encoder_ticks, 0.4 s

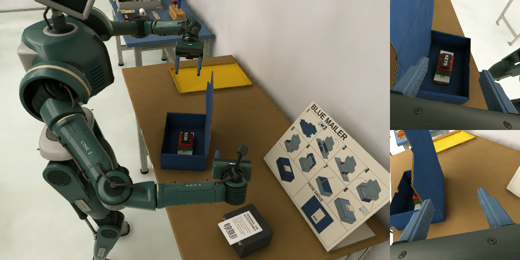R joints 54 49 -51 62 -44 79 -88, 551 -250 1049, 10 94 -33, 99 -10 0, 65. L joints 55 55 -46 104 -59 75 -56, 429 136 1126, -10 -83 -55, -99 12 0, 75. Torso joints 477. Base. Camera 372 -944 1763, 7 75 -66, 100 -5 4
2664,2610,1468,2754,1548,2944,1045,65,2674,2670,1526,3231,1371,2906,1410,75,477,0,0,2048

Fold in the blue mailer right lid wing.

2680,2584,1462,2721,1540,2963,1035,65,2638,2515,1583,2929,1515,2944,1199,75,478,0,0,2048
